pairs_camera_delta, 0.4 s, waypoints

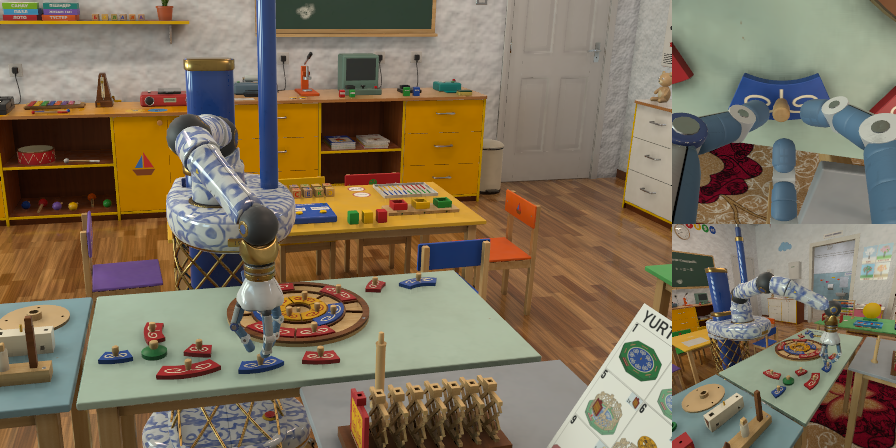R -148 242 1474, -1 95 31, 99 5 -11, 26, tips 0 -21 147, 19 11 146, -18 11 147. Base. Camera 1480, 1 -95 -31

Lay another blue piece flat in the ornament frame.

position x=-1 y=+19 z=+7 grip=-14 thumb thumb_x=+0 thumb_y=+8 thumb_z=+0 index index_x=-6 index_y=-3 index_z=+0 middle middle_x=+7 middle_y=-4 middle_z=+0 | base forward=+0 left=+0 turn_left=+0.0
